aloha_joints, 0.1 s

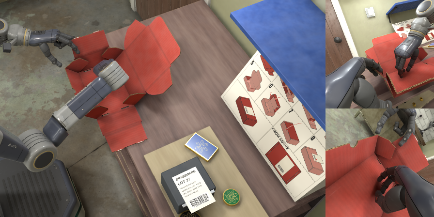R joints -6 32 -13 68 44 -81 -87, 512 19 778, 23 8 -97, -18 98 4, 12, tips 17 46 118, 23 87 125, 6 59 121, -10 40 64, -21 39 57. L joints 72 -28 -31 112 59 -70 -63, 416 153 830, 42 -49 -76, -85 7 -52, 68, tips 15 -5 125, 25 -90 126, 8 -87 125, -10 -40 66, -21 -39 60. Torso joints 557. Base. Camera 320 -788 1878, 24 48 -84, 90 -44 0
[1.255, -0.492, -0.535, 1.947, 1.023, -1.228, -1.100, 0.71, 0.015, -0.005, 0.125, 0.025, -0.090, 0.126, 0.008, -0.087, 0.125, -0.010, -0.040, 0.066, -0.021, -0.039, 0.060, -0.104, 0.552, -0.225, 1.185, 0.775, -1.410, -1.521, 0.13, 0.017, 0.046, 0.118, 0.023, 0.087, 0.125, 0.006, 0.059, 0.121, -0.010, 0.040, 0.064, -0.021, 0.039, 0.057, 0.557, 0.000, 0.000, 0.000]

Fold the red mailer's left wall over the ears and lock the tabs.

[1.287, -0.487, -0.396, 1.905, 1.158, -1.375, -1.250, 0.69, 0.015, -0.006, 0.125, 0.021, -0.086, 0.126, 0.014, -0.086, 0.125, -0.010, -0.040, 0.066, -0.021, -0.039, 0.060, -0.108, 0.545, -0.236, 1.173, 0.737, -1.393, -1.513, 0.00, 0.017, 0.040, 0.119, 0.023, 0.069, 0.124, 0.006, 0.062, 0.122, -0.010, 0.040, 0.063, -0.021, 0.039, 0.057, 0.556, 0.000, 0.000, 0.000]
